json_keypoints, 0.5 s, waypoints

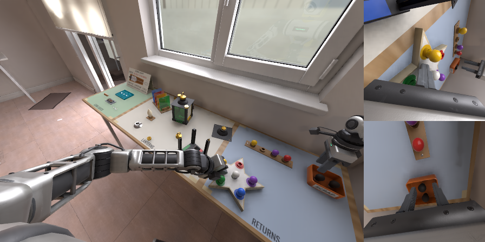R 479 -498 80, -11 -5 -99, 90 -43 -8, 41. L 391 -112 39, 28 -67 -69, 21 -65 73, 0. Base. Camera 120 18 555, 72 15 -68, 21 -98 0
{"right": {"points": [491.9, -492.6, 199.6, 451.9, -484.9, 82.7, 506.3, -511.2, 78.1]}, "left": {"points": [356.5, -31.1, 121.2, 392.7, -118.2, 46.3, 388.5, -105.1, 31.8]}, "base": [0.0, 0.0, 0.000]}

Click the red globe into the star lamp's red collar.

{"right": {"points": [527.2, -413.6, 183.9, 499.6, -401.3, 63.9, 554.2, -427.5, 63.9]}, "left": {"points": [356.6, -31.7, 109.3, 392.1, -116.3, 31.3, 387.7, -102.8, 17.2]}}
